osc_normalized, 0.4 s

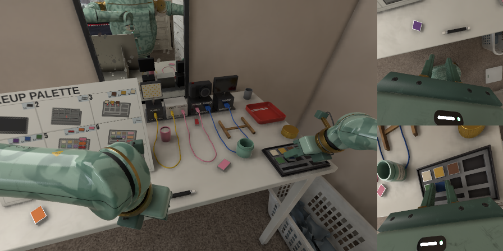R 523 -461 35, 48 13 -87, -3 -99 -16, 25. L 419 13 99, 27 -12 -96, -42 -91 -1, 29. Base. Camera 211 -21 489, 76 -19 -62, -25 -97 0

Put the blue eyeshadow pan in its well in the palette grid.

[0.019, -0.018, -0.013, 0.000, 0.000, 0.000, 0.99, 0.000, 0.000, 0.000, 0.000, 0.000, 0.000, 0.48, 0.000, 0.000, 0.000]
